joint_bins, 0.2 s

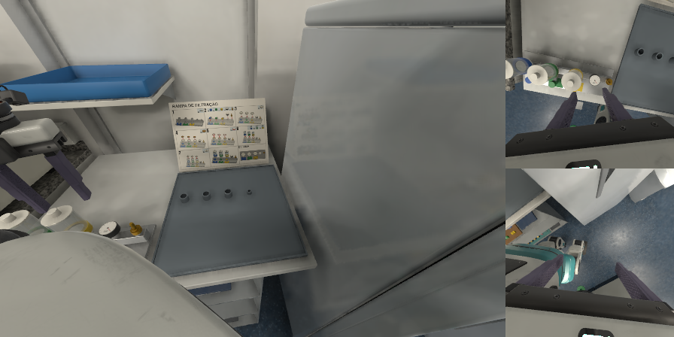R joints -9 113 71 140 153 -103 75, 161 -243 1179, 0 0 -100, 0 -100 0, 128. L joints 67 139 -59 122 114 -96 49, 130 525 1082, -3 -5 -100, 87 -49 -1, 62. Torso joints 395. Base. Head 31 40. Camera 142 44 1373, 65 40 -64, 52 -85 0

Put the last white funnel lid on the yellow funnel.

128 128 128 128 128 128 128 255 124 120 144 151 132 134 160 182 128 128 128 128 128 128
